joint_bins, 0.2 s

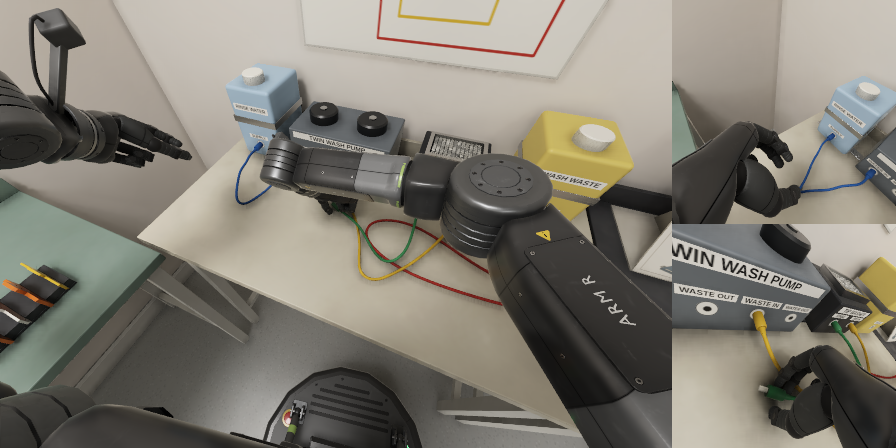R joints 94 -16 -99 62 -120 103 -48, 524 107 15, 7 4 -100, 59 -81 1, 22, tips 15 28 125, 24 66 126, 7 66 125, -10 40 66, -21 39 60. L joints 117 93 -88 133 66 -79 116, 438 375 214, 49 -41 -77, -51 -85 13, 29, tips 15 -25 125, 24 -69 126, 6 -69 125, -10 -40 66, -22 -39 59. Torso joints 206. Base. Head 12 46. Camera 134 20 482, 58 14 -80, 20 -98 -2

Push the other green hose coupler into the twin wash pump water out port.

128 128 128 128 128 128 128 37 128 130 128 128 124 128 128 126 129 128 128 128 128 128 128 128 128 128 128 128 128 128 78 128 128 128 128 128 128 128 128 128 128 128 128 128 128 128 128 128 128 128 128 128
